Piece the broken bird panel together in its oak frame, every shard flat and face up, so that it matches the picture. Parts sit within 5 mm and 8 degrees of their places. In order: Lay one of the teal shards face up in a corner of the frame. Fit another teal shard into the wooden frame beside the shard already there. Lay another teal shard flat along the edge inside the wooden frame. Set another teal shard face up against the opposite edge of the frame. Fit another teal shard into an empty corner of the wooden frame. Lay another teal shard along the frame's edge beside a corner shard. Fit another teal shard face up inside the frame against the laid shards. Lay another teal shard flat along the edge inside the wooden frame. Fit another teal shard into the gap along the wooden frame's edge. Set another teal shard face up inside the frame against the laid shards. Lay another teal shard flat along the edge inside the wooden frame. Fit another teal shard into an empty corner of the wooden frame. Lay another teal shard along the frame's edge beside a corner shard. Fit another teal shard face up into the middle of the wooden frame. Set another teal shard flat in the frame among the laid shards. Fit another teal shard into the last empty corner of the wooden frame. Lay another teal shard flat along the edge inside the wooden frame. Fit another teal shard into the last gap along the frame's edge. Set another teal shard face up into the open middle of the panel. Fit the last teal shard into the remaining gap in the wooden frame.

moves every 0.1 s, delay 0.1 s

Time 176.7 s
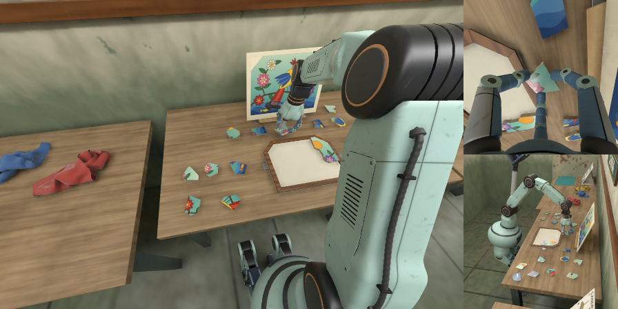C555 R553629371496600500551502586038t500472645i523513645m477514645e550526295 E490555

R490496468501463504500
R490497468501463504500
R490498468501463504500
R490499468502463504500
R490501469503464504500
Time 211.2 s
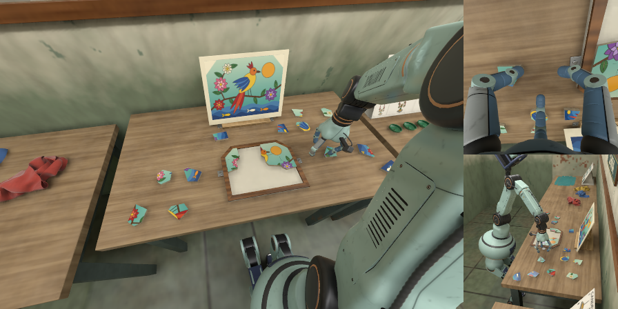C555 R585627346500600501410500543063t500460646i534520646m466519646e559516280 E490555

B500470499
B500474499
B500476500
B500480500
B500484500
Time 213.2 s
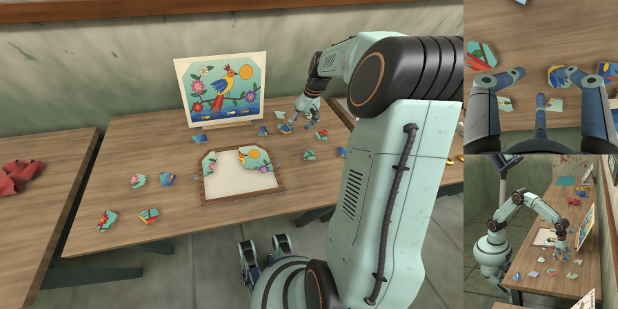C555 R568627387501600499411501546058t500463646i532518647m468518646e556539308 E490555

R481509547501501500500
R485509538
R491508525
R495506514
R498502506
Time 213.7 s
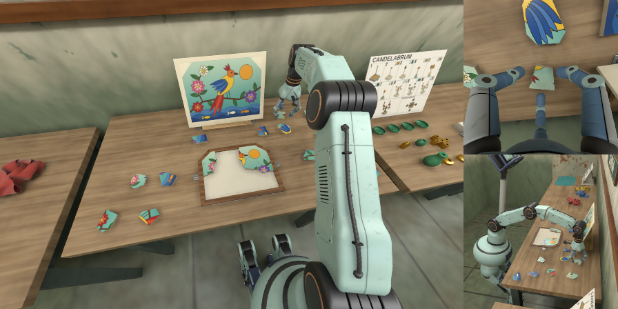C555 R560631407500600499412501548058t500462647i532519647m468518646e554560322 E490555

hold
hold
hold
R501500500500501500500
R500501500
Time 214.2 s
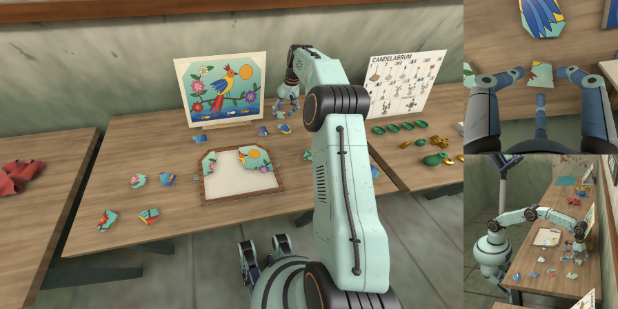C555 R559632408500600500412500548058t500462647i532519647m468518646e554560322 E490555

R499508502500500500500
R498515503500499500500t500506500i495497500m505497500
R499514502t500502500i497498500m502499500
R500510501t500510497i487493496m512493496
Rt500505500i496497500m504498500
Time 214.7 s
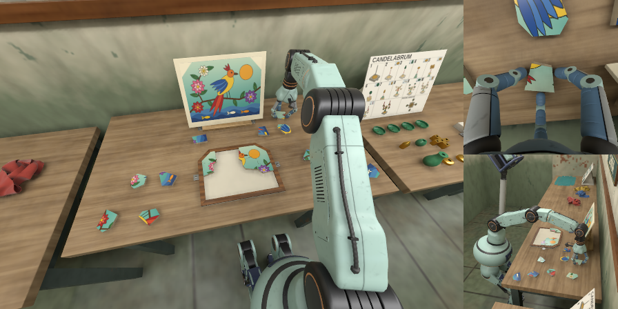C555 R559637409500600500412500548051t500466646i528517646m471517646e554563323 E490555

Ri497498501
Rt500506499i492495498m508496498
R500502500t500515494i481489491m519489491
Rt500522490i472484484m528484485
Rm526485486
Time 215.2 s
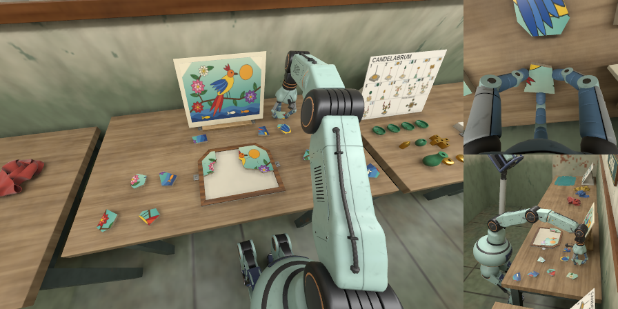C555 R559637409500600500412500548042t500470646i524515646m476514645e554563323 E490555

R500500500i474484485
R500491500
R500482499
R498483492501499500500
R496490483501499499500
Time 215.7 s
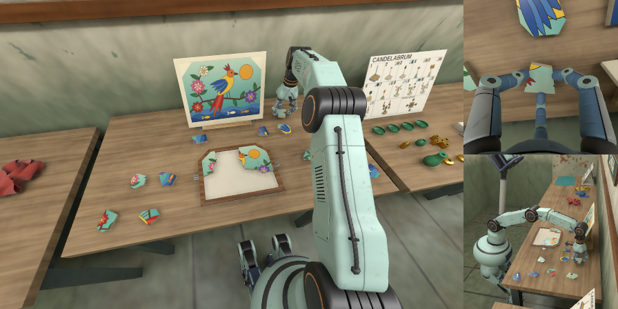C555 R559632407500600500412500547041t500471646i524515645m476514645e553559321 E490555

R491493470501498498500
R486493458501497498500
R479492448501496497500
R474494444500495497500
R468496445500495497500
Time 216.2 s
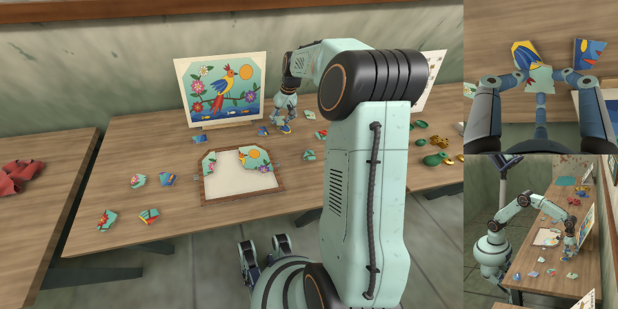C555 R550629384505600504409503542041t500471646i524515645m476514645e547532302 E490555

R465498449500495496500
R461499453500495496500
R457499457500495496500
R452498461500495496500
R450499466499495497500
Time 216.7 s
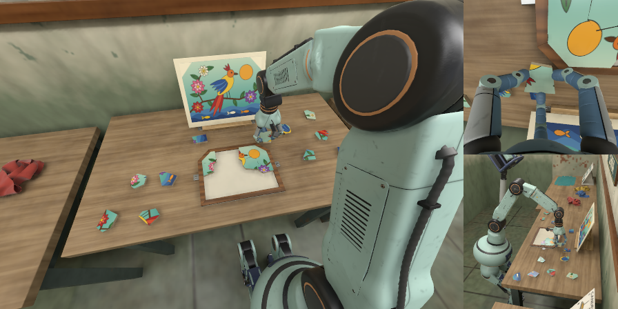C555 R528628360512599507406509533041t500471646i524515645m476514645e539520285 E490555

R446501470499495497500
R446503475500495497500
R453504481500496498500
R462505487500497498500
R473504493
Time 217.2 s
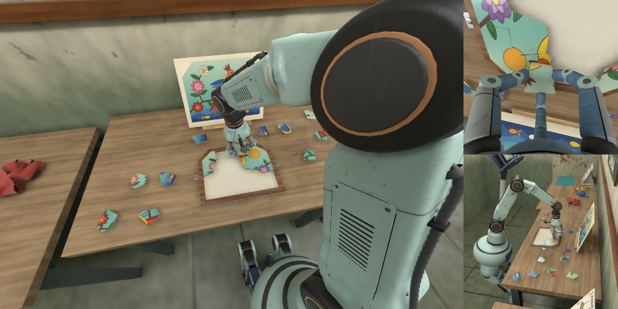C555 R502629347517598508404515525041t500471646i524515645m476514645e530519282 E490555

R484503496
R493501499
R498500500
R500500500500499500500
hold
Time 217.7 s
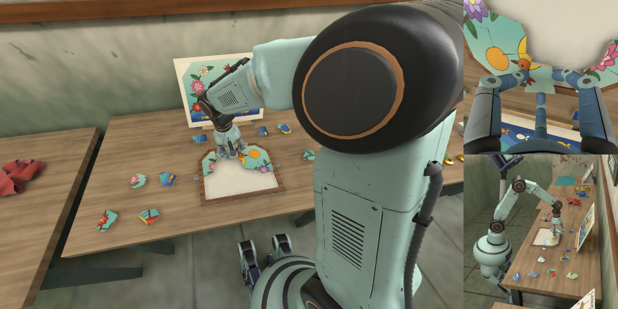C555 R497630346517598508404515525041t500471646i524515645m476514645e528520282 E490555

hold
R501502500
R501504500
R500507500
R500509500
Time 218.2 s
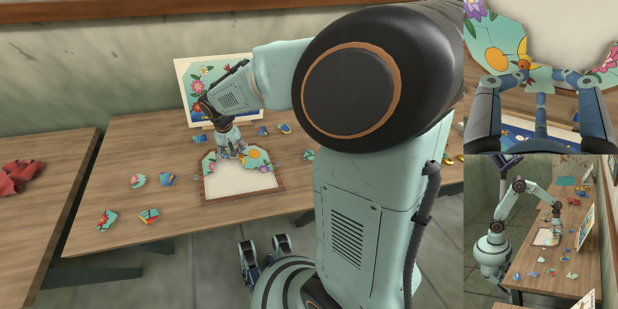C555 R498632346517598508404515524041t500471646i524515645m476514645e528521283 E490555

R500507500
R500504500t500515494i480487490m519488491
Rt500505499i493495498m507496498
Rt500499500i501501500m499501500
Rt500497500i502502500m498502500
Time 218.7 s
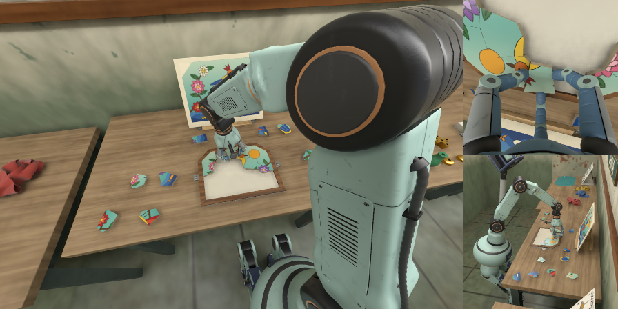C555 R498634346517598508404515524044t500469646i525515646m475515646e527522284 E490555

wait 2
Ri502501500m498501500
Rm497501501
Rt500499501i503501501
Rm498501501
hold
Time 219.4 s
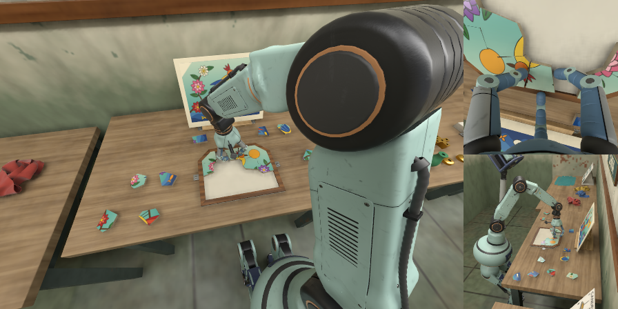C555 R498634346517598508404515524052t500466647i529517646m471517647e527521284 E490555

R501500501t500499500
R502500502m499500500
R503500503
R503500504
R502500504
hold
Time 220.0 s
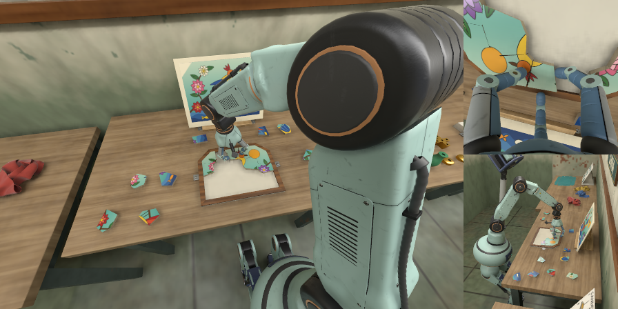C555 R499634347517598508404515524053t500465647i530518647m470517647e528522284 E490555

hold
hold
R499492499
R500485499t500494500i505503500m495503500
R506487503500501500500
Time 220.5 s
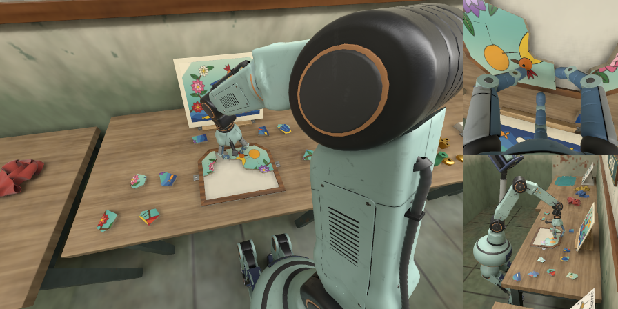C555 R499630347517598508404515524056t500464647i531518647m469518647e529521283 E490555

R513493508500502501500
R524494515500503501500
R535493522500504502500
R544494527500504503500
R549496531500505503500
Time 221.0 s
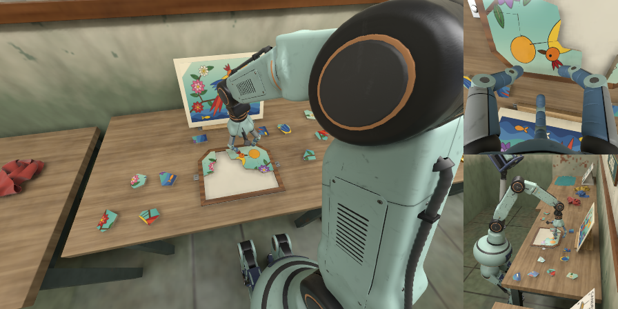C555 R514626357514599507405512530065t500459647i535520647m465520647e534520284 E490555

R552498533500506502500
R552499533500506502500
R553500533500506502500
R553501532500506502500
R553502533500505503500
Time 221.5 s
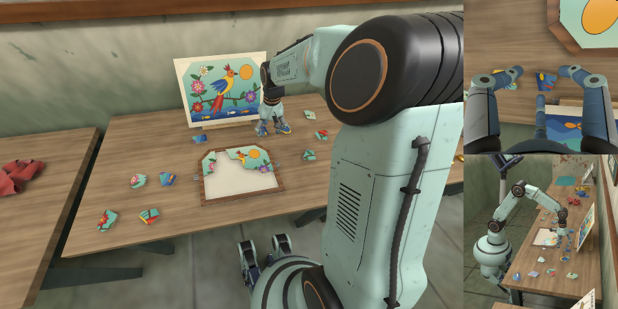C555 R542626375510599505409507540065t500459647i535520647m465520647e544526295 E490555

R551502532500505503500
R551502532500506502500
R552502533500506502500
R552503532500506502500
R553504532500506502500
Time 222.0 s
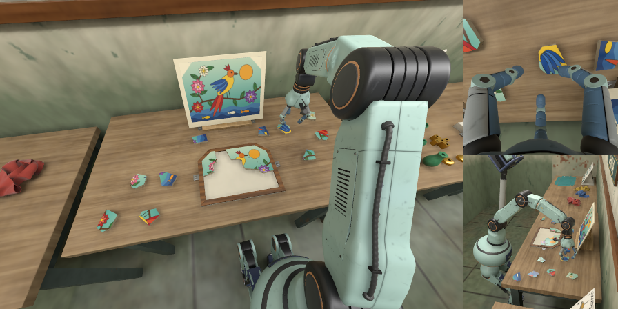C555 R571627393505600503413503550065t500459647i535520647m465520647e556540309 E490555

R551506532500505502500
R547508531500505502500
R541509527501505502500
R532508521501504501500
R521506512
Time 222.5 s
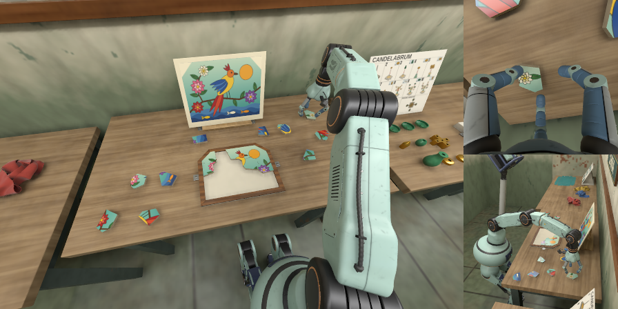C555 R594631408501600501418500557065t500459647i535520647m465520647e571569323 E490555

R510504505500501500500
R504501502
hold
hold
hold
R500507501
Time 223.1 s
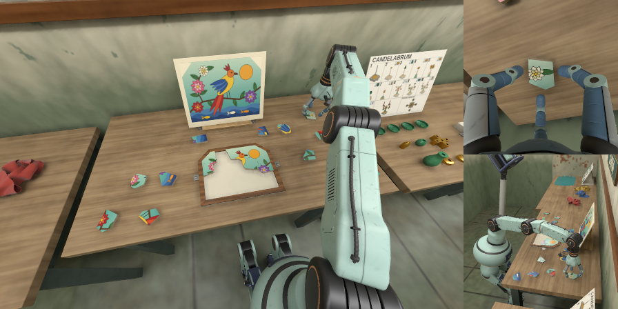C555 R597632409501600501419500558065t500459647i535520647m465520647e574576325 E490555

R500514502i499500500m501500500
R500514502t500507499i492495498m508495498
R500508501t500504500i497498500m503498500
R500503500t500509498i489493497m511493497
R500500498t500499501i502501501m498501501
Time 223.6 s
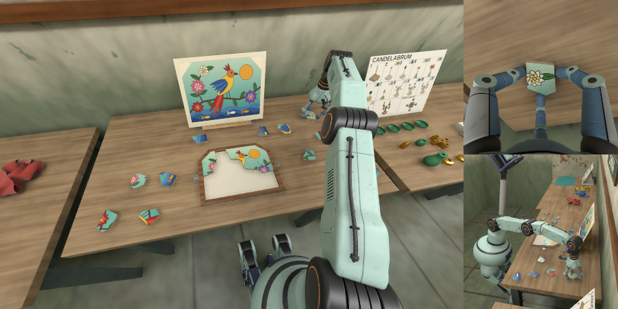C555 R597637410501600501419500558055t500464646i530518646m470517646e574578325 E490555

R500500497499500500500t500498501
R499500497t500502500i497499500m503499500
R499502499t500514496i484491495m517491495
Rt500522492i474484488m528484488
R501502500t500523491i472483486m528484486
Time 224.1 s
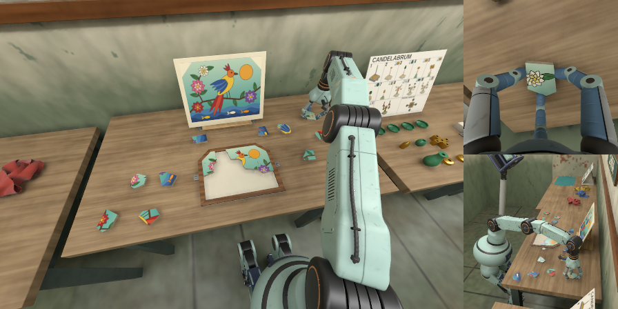C555 R597637409500600501419500558048t500467646i528516646m473515646e573576325 E490555

hold
Ri472483486
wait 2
R500491499
R499482498500501500500
R495483497500504500500
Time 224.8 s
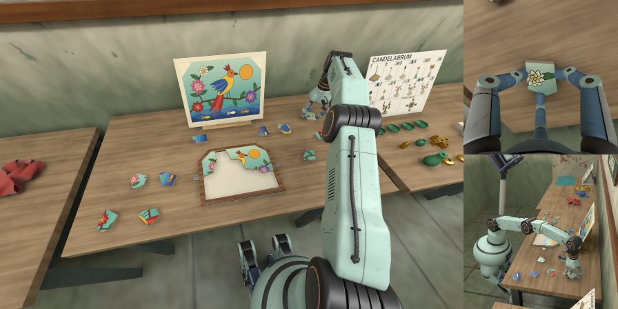C555 R597635408500600500419500558046t500468646i528516645m474514646e573574324 E490555

R489492495500509500500
R478495489501516500500
R469494481502522501500
R460493474502528501500
R456494471502532501500m526487487
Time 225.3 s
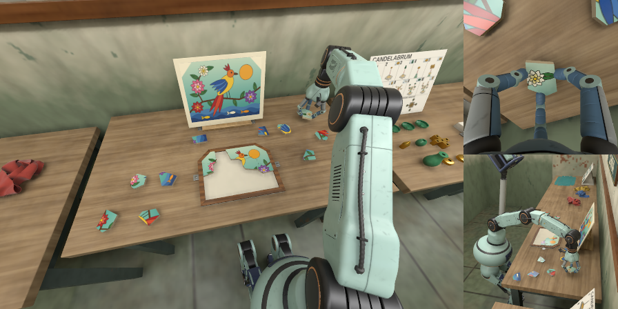C555 R586630402500600503438498579046t500468646i528516645m474514645e564551316 E490555

R452496470502534502500
R453497470502534503500
R454498470502535503500
R455498471502534503500
R454498471501534504500
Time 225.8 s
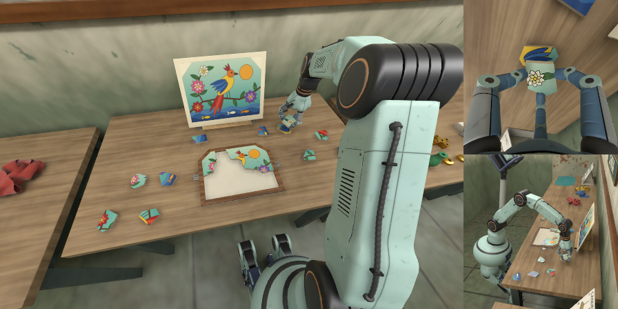C555 R560628386499600508499492600046t500469646i528516646m474515646e551530300 E490555

R453498471501534504500
R453499471502534505500
R455499471502534505500
R454498471501535505500
R453498471501535506500
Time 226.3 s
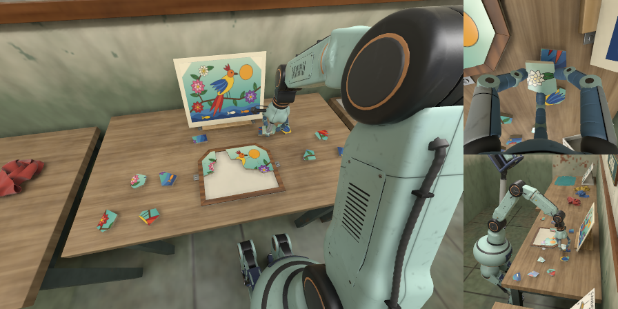C555 R535628370498599513559490580046t500469646i528516646m474515646e543520287 E490555

R453499471502534506500
R453500470502534506500
R453500471501534507500
R454500471501534507500
R455502472501534507500
